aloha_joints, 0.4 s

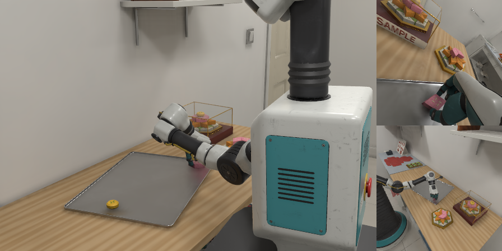R joints 45 24 57 -20 -105 92, 496 -547 27, 0 -1 -100, -40 -91 0, 18, tips 15 22 125, 15 67 126, 7 44 74, -10 41 66, -22 39 60. Torso joints 315. Base. Camera -117 653 610, 45 -84 -32, -88 -47 -2
[0.781, 0.424, 1.002, -0.348, -1.830, 1.608, 0.19, 0.015, 0.022, 0.125, 0.015, 0.067, 0.126, 0.007, 0.044, 0.074, -0.010, 0.041, 0.066, -0.022, 0.039, 0.060, 0.315, 0.000, 0.000, 0.000]

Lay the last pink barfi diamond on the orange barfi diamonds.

[0.786, 0.427, 1.014, -0.348, -1.844, 1.598, 0.03, 0.015, 0.029, 0.124, 0.016, 0.061, 0.124, 0.007, 0.044, 0.071, -0.010, 0.041, 0.063, -0.021, 0.039, 0.057, 0.315, 0.000, 0.000, 0.000]
